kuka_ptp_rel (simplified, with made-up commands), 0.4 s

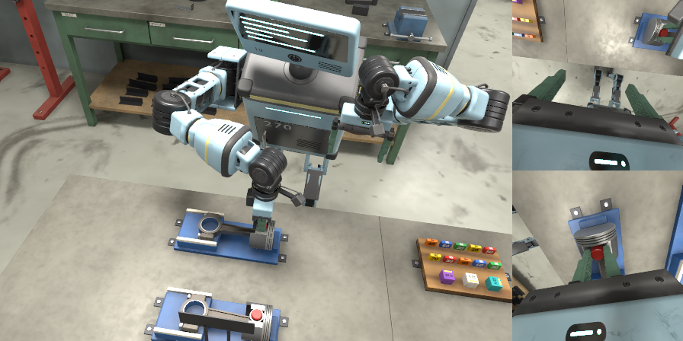R joints 134 12 -97 86 -76 87 -23, 512 -9 951, 0 0 -100, 99 10 0, 22. L joints 159 43 -88 109 127 -106 72, 390 187 1151, 0 0 -100, 0 -100 0, 110. Torso joints 359. Base. Camera 1157 93 1774, -70 -14 -70, -24 97 5

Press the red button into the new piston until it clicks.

R: PTP_REL {A1 0.01, A2 -0.01, A3 -0.02, A4 0.10, A5 0.00, A6 -0.05, A7 0.10}
R: GRIP(36.4)
L: PTP_REL {A1 0.03, A2 0.03, A3 0.01, A4 0.08, A5 0.03, A6 0.02, A7 0.05}
